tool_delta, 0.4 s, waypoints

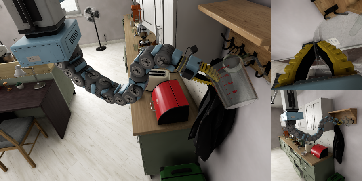R 271 403 530, 85 38 -37, 24 -90 -37, 1. Base. Camera 2041, -7 62 78, 99 11 0

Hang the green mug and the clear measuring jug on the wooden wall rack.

R520517543499501500499 B500500500
